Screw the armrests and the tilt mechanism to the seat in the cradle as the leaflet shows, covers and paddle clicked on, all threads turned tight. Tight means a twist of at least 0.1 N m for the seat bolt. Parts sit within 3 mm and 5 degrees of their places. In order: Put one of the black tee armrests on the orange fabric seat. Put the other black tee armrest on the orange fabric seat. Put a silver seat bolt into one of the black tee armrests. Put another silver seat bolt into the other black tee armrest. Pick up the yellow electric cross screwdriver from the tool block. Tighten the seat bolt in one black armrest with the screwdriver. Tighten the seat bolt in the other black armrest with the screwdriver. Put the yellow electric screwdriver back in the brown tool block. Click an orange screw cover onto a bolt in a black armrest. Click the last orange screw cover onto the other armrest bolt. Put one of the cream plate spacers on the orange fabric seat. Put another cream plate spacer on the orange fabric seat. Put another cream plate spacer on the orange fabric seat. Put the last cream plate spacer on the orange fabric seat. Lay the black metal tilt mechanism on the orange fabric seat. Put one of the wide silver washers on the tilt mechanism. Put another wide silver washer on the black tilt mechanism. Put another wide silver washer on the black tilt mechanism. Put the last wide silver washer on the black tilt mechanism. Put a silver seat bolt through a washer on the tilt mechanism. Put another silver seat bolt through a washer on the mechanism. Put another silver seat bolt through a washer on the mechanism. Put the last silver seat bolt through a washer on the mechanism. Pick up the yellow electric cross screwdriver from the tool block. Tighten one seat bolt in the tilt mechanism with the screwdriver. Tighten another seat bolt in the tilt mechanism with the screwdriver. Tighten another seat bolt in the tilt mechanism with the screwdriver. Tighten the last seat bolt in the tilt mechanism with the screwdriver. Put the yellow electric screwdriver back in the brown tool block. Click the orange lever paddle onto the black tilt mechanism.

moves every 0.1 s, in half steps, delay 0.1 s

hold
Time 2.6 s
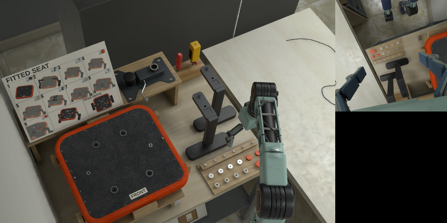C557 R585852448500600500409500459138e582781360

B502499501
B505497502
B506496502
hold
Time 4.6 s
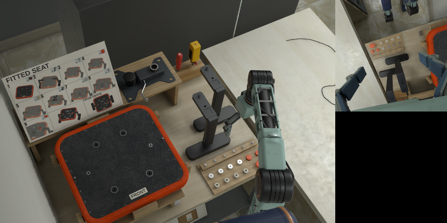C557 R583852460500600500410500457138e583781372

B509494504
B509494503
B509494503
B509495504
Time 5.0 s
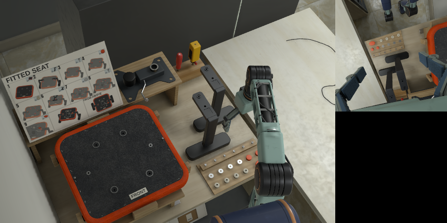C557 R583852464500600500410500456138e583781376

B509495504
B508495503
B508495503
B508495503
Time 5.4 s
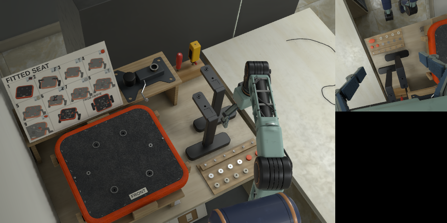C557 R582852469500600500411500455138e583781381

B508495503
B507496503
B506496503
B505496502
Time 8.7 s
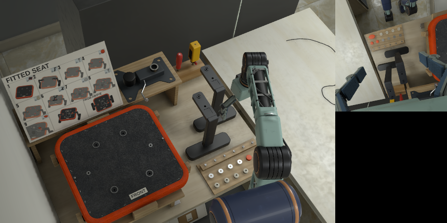C557 R580849476500600500412500453138e584780388

R500450500e500458500
R500452500e500460500
R500460500e500460500
R500462500e500458500
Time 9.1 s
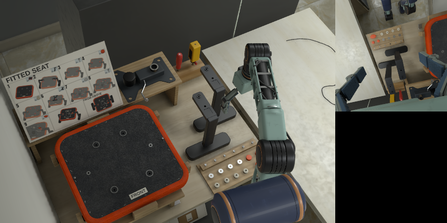C557 R581838476500600500412500453138e584770388

R500460500e500458500
R500460500e500458500
R500468500e500458500
R500484500e500472500
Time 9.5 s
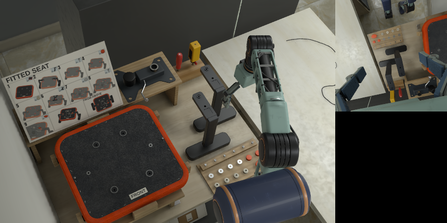C557 R580829476500600500412500453138e584761388

hold
hold
hold
hold
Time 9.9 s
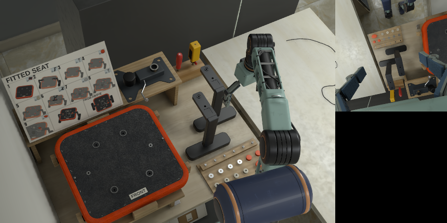C557 R580828476500600500412500453138e584757388

R490520514496500499460
R479544529491500495460
R468566545486500492460
R462578552484502491460
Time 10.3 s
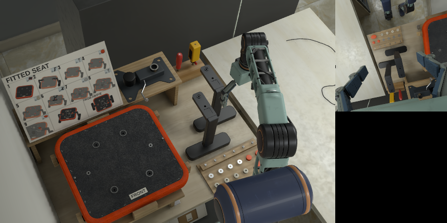C557 R577835480502600495412500453124e583758394

R460586553484502491460
R460588553484500491500
R462588552484500491500
R462590552484502491500
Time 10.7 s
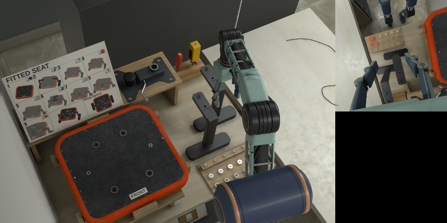C557 R569853491509598482411500454078e577767417

R465592550484502491500
R466592544484500491500
R474588534485500494500
R480578525487500494500
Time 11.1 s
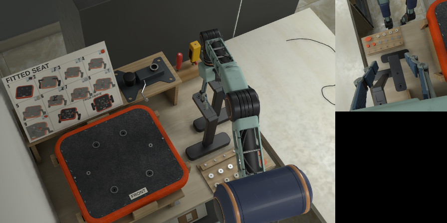C557 R561873502516593468411500455078e569784439

R490560514493500496500
R496540505
R500518500
hold
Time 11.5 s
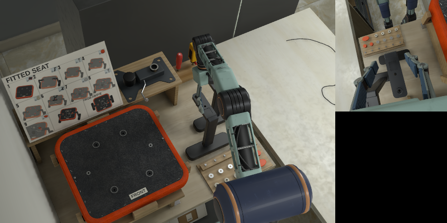C557 R559885504519591464411500455078e565797448

R500500500500500500500
hold
hold
E502501
E514506
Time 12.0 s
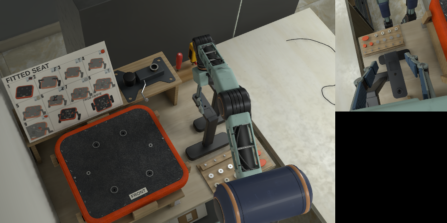C557 R559885504519591464411500455078e565797448

E531513
E539516
E531513
hold
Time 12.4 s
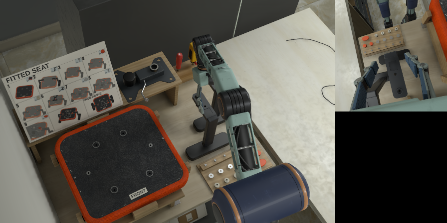C557 R559885504518591464411500455078e565797448

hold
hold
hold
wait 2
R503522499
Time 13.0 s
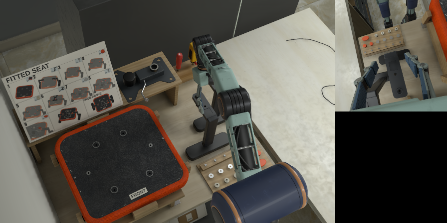C557 R559885504518591464411500455078e565797448

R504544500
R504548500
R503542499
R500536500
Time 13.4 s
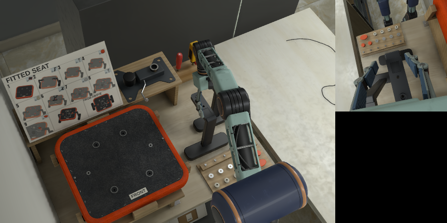C557 R560893504519591464411500455078e565799449

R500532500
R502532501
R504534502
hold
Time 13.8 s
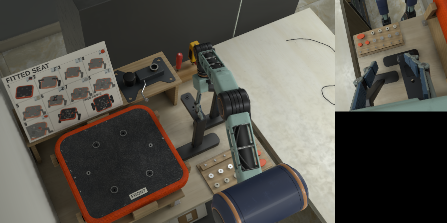C557 R559896503516591463411497455079e565801451

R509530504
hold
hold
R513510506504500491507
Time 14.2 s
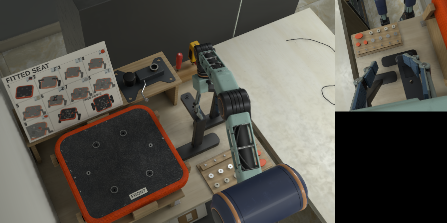C557 R558897503514592462411495455079e566801451

R513490506
R505470503
R486454498
R466452497
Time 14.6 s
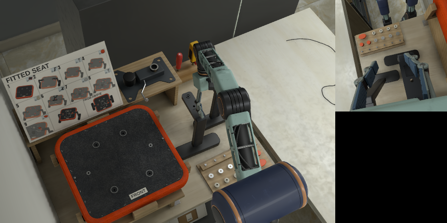C557 R559892504517592464411499455077e565799450

R450462499499498497500
R450482499
R461500499
R480512500
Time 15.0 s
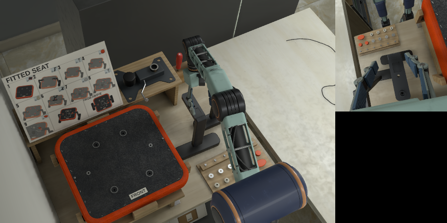C557 R549886504519591464411500454078e561799448

R494520499
R500516500
R500506500
hold
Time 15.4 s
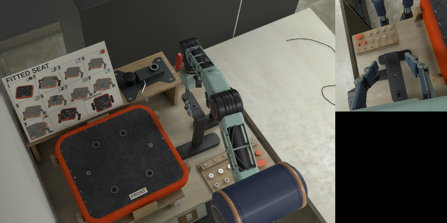C557 R547889504519591464411500454078e560801449

hold
R502516501502504501500
R502532501500506500500
R502534501500504500500
R499530502
